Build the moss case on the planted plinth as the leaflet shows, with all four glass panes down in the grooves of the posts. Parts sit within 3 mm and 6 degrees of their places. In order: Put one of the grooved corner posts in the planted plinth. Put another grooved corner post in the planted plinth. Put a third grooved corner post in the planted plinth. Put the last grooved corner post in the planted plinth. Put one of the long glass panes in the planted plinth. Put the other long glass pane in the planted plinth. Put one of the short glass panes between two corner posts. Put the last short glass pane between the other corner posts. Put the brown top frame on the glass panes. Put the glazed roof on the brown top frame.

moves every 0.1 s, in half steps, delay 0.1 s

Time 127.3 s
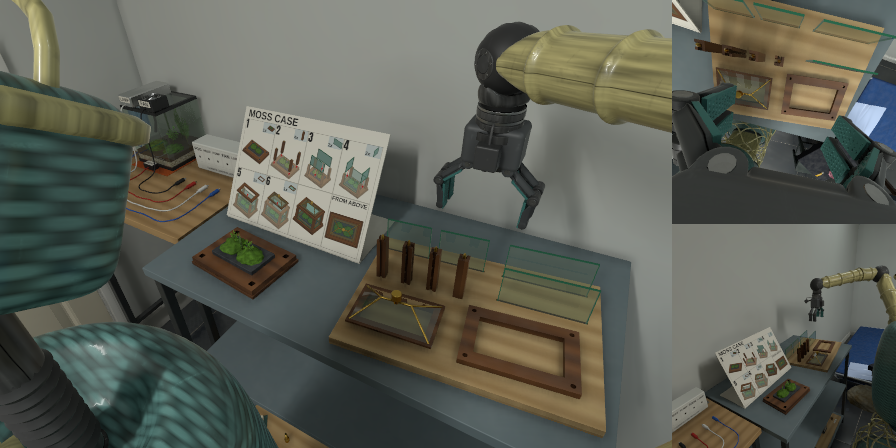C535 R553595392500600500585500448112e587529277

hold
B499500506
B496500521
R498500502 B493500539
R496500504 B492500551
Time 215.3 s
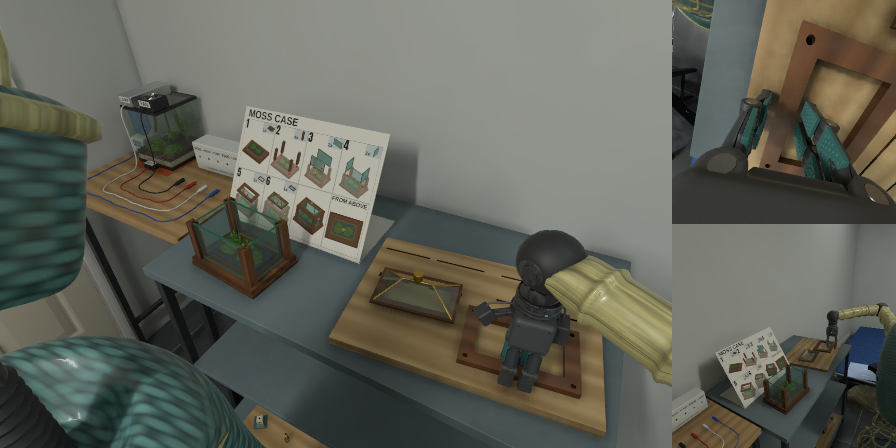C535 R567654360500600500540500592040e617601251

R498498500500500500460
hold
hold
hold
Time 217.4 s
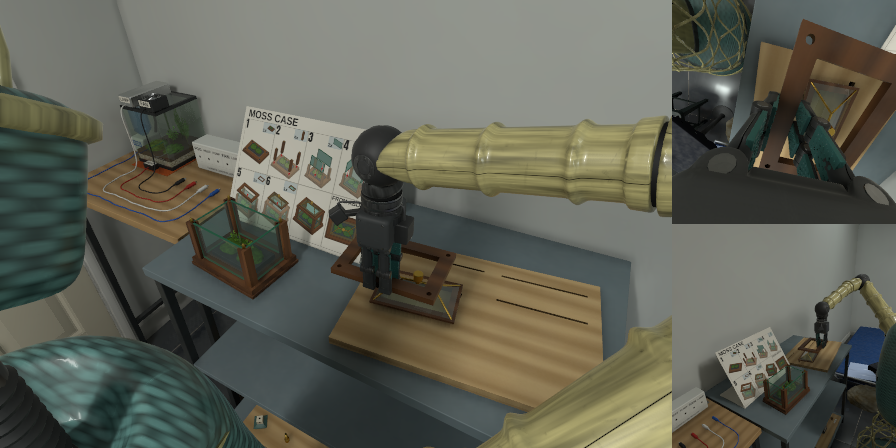C535 R510625391501600499549500587023e593541305

R386480559502506502500e417450597
R386482561502504502500e412458592
R386482559502506502500e410464586
R388480559502506502500e408470582
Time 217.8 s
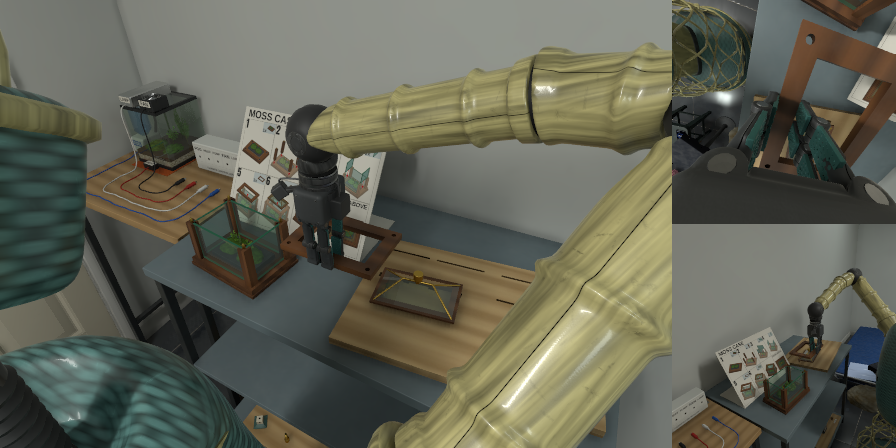C535 R485621404501600499552500585023e574530327

R388478561502506502500e405474578
R386480561502506502500e403482576
R386480561502506500500e401486572
R388480561502506500500e399490568
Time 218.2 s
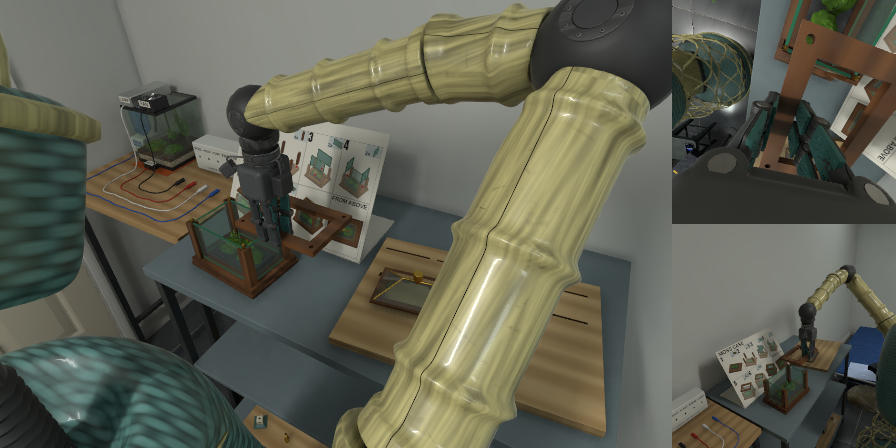C535 R464617415500600499556500583023e554524344

R388482559502506502500e400494562
R390488557502504502500e402500558
R398494555502504502500e406506554
R425506541502504500500e429510541
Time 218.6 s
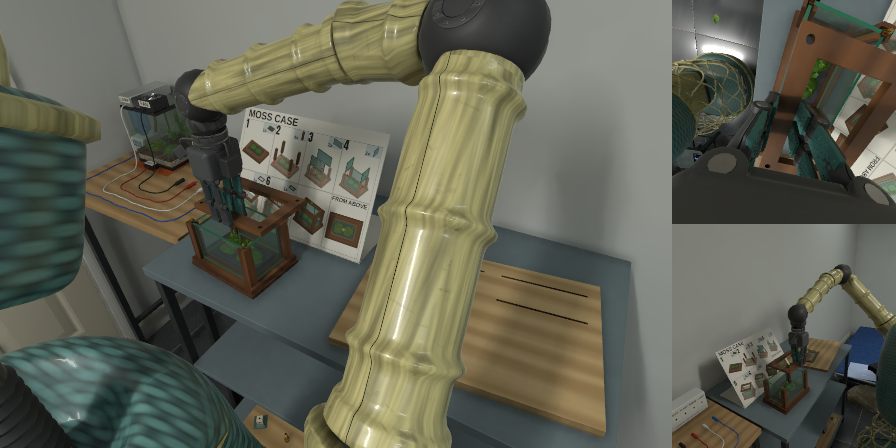C535 R437613429500600499559500581023e532523358

R454518525
R481514511502502502500
R494504506
hold
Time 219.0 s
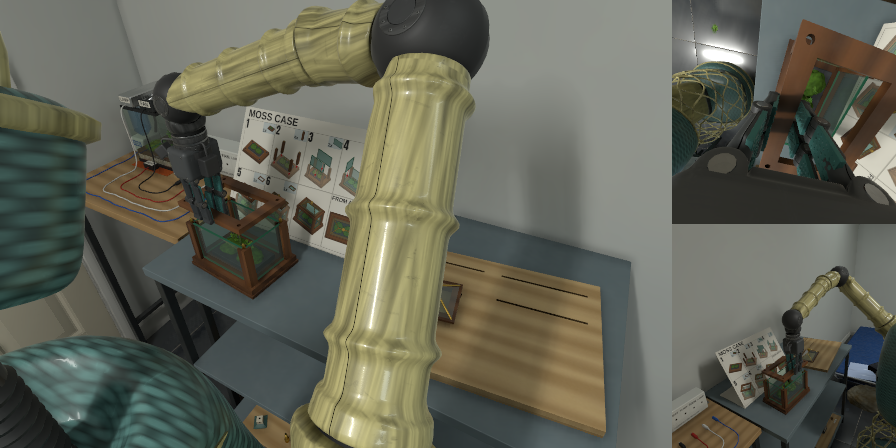C535 R428616434500600500561500579023e521525365

hold
hold
R502500500
R504500498
hold
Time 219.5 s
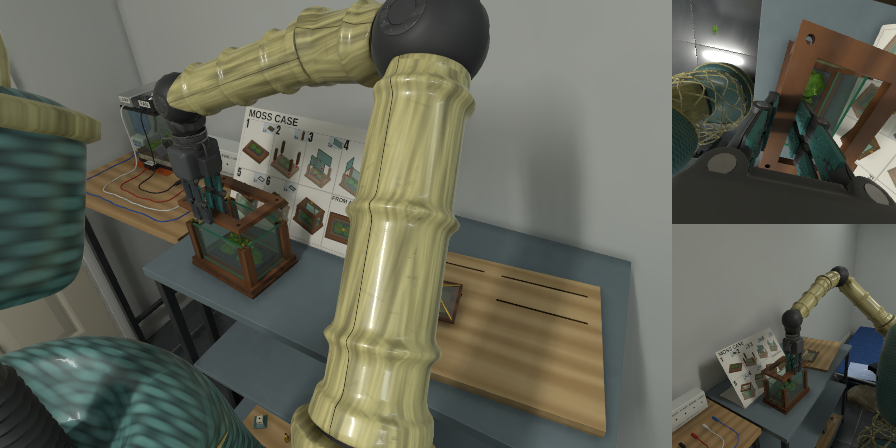C535 R428616434500600500561500579023e521525365

hold
hold
R498510500
R498522500
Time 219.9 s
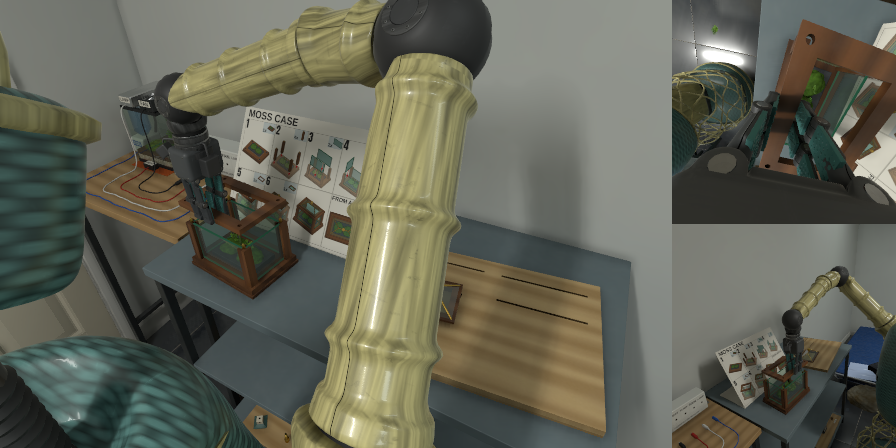C535 R429616434500600500561500579023e521525365

R500534502
R500538500
R500532500
R500522500e501510510
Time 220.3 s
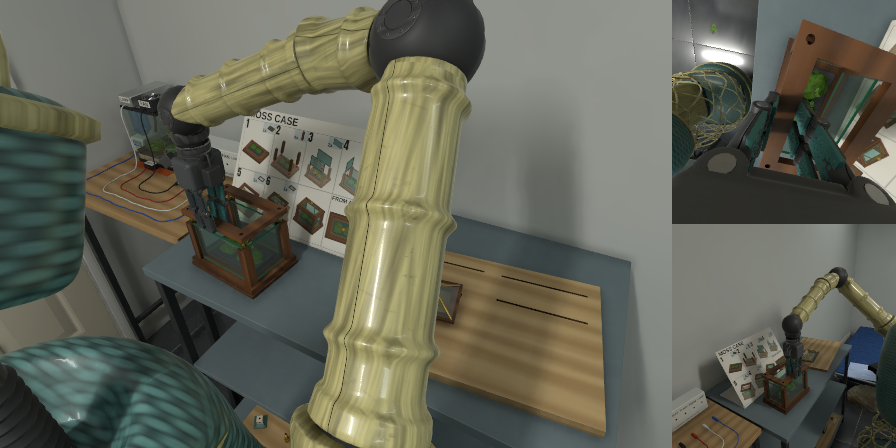C535 R428623434500600500561500579023e520526367

R500518500
R500516500
R500510500
hold
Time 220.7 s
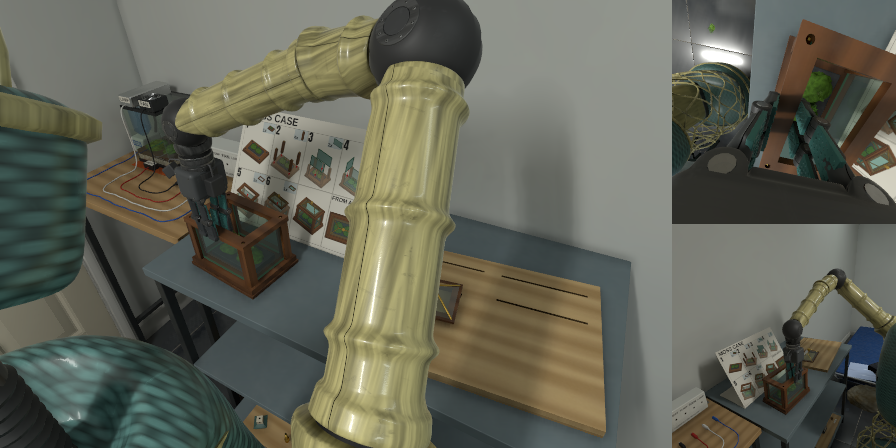C535 R428627434500600500561500579023e520528369

hold
R500504500500500500518
hold
hold
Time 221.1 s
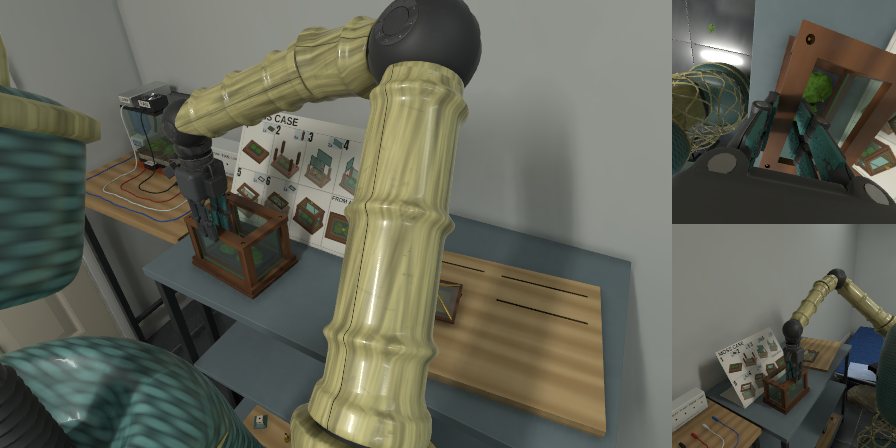C535 R428627434500600500561500579025e520528369

hold
R502482498
R504456498
R529446492500498500500e530484474
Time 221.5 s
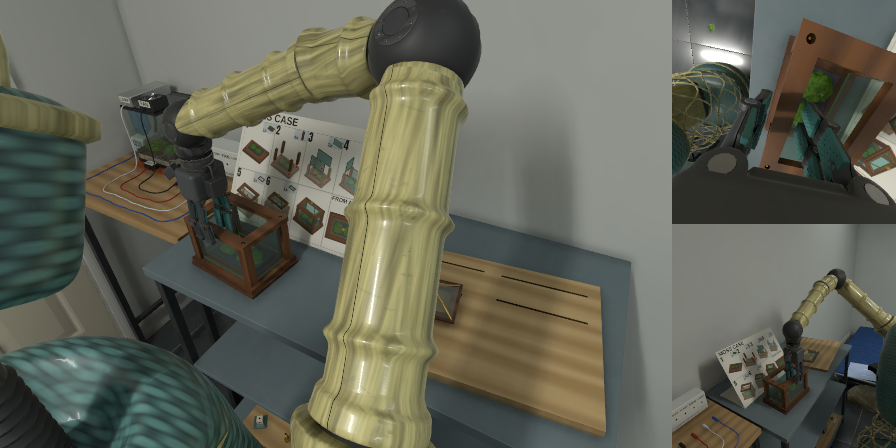C535 R428628434500600500561500579042e520527369

R569458481500494500500e567490462
R604478475500492500500e591496454
R616496472500492500500e599502450
R616506470500492500508e599508450
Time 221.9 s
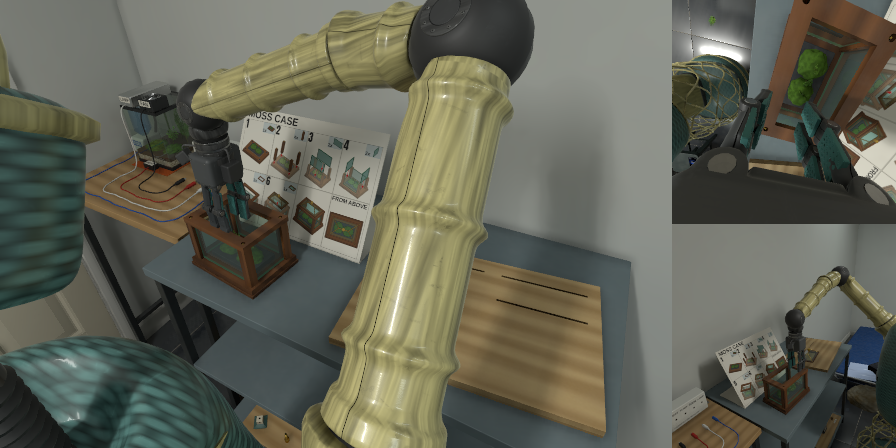C535 R442618431500600500558500582042e533525360

R616510470498492498500e598514448
R620510472498492498500e596518446
R620512470498492498500e594522440
R620512470500492500500e592524436
